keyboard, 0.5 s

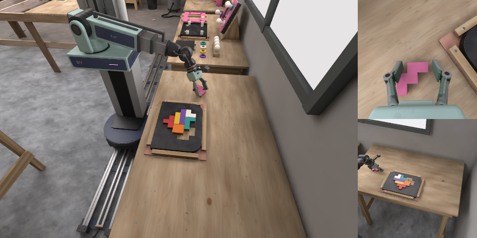R 138 616 778, 44 83 -34, -62 0 -79, 69. Camera 642, 0 74 67, 100 0 0

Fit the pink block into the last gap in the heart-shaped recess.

> x30
